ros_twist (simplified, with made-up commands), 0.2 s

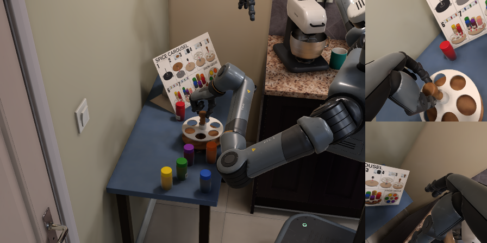R 531 -221 423, 0 0 -100, 64 -76 0, 96, tips 17 -13 122, 29 106 123, 6 107 125, -18 107 121. L 558 76 130, 0 0 -100, -100 -7 0, 12, tips 17 -26 123, 25 -65 124, 6 -45 63, -14 -42 56. Camera -61 1255 1059, 41 -69 -59, -86 -51 -1

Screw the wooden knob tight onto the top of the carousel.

right_twist: {linear: {x: 0.000, y: -0.001, z: 0.000}, angular: {x: 0.00, y: 0.00, z: 0.00}}
right_gripper: {position: 0.096}
right_thumb: {thumb_x: 0.000, thumb_y: 0.000, thumb_z: 0.000}
right_index: {index_x: 0.000, index_y: 0.000, index_z: 0.000}
right_middle: {middle_x: 0.000, middle_y: 0.000, middle_z: 0.000}
right_ring: {ring_x: 0.000, ring_y: 0.000, ring_z: 0.000}
left_twist: {linear: {x: 0.004, y: -0.001, z: -0.001}, angular: {x: 0.00, y: 0.04, z: -1.87}}
left_gripper: {position: 0.000}
left_thumb: {thumb_x: 0.000, thumb_y: 0.000, thumb_z: 0.000}
left_index: {index_x: 0.000, index_y: 0.000, index_z: 0.000}
left_middle: {middle_x: 0.000, middle_y: 0.000, middle_z: 0.000}
left_ring: {ring_x: 0.000, ring_y: 0.000, ring_z: 0.000}
